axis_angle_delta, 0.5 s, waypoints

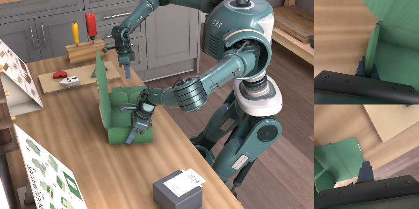R 467 -197 856, -10 1 -99, -4 -100 -1, 0. L 461 224 822, 45 1 -89, 4 -100 1, 9. Base. Camera 377 1571 1877, -2 -83 -56, -100 4 -2

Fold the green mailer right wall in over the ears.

right position: 0.4 -0.8 -2.8; rotation: -0.10 0.17 0.98 5.1
left position: 0.1 0.3 -1.9; rotation: -0.75 -0.24 0.62 0.5; gripper: 0.7
